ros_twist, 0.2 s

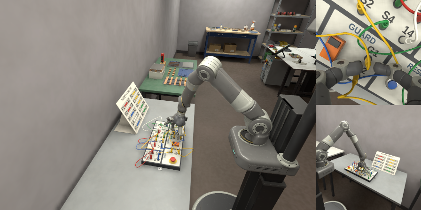R 491 -235 925, 17 10 -98, 46 -89 -1, 17, tips 0 -22 158, 30 125 157, 0 19 160, -30 124 157. Base. Camera 492 886 1844, 10 -85 -51, -99 -13 2

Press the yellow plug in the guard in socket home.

twist: {linear: {x: 0.001, y: -0.002, z: 0.008}, angular: {x: -0.34, y: 0.61, z: -0.01}}
gripper: {position: 0.017}
thumb: {thumb_x: 0.000, thumb_y: 0.000, thumb_z: 0.000}
index: {index_x: 0.000, index_y: 0.000, index_z: 0.000}
middle: {middle_x: 0.000, middle_y: 0.000, middle_z: 0.000}
ring: {ring_x: 0.000, ring_y: 0.000, ring_z: 0.000}
cmd_vel: {linear: {x: 0.000, y: 0.000}, angular: {z: 0.00}}
